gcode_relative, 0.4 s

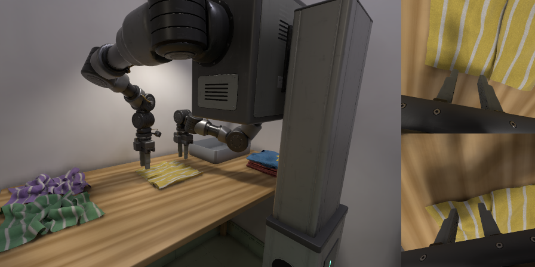R 542 -107 58, 0 0 -100, -100 0 0, 36. L 542 109 57, 0 0 -100, -100 0 0, 36. Base. Camera -259 496 391, 72 -66 -21, -67 -74 2

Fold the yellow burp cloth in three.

T1 G91 G1 X40.0 Y1.0 Z-1.2
T2 G91 G1 X40.1 Y1.4 Z-1.6
